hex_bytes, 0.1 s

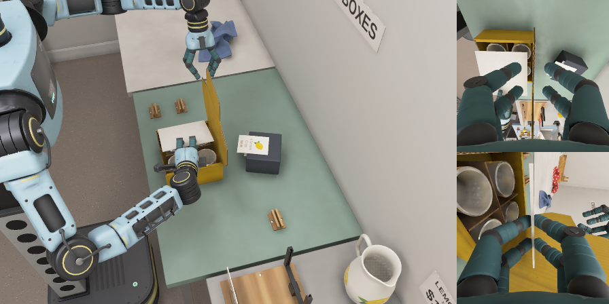R -122 938 791, -5 35 94, -9 -94 34, 0, tips 18 -7 130, 19 6 131, -19 7 130, -19 -6 131. L -80 830 998, 7 96 -26, 96 1 27, 28, tips 19 22 131, 19 -22 131, -19 -22 131, -19 22 131. Base. Camera 1107, 0 78 63, 100 0 0

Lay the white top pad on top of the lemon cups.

8048017FE800800800FFF8008008008008008008008008008008008007FF7FB7FE800800800BE5800800800800800800800800800800800800800800800
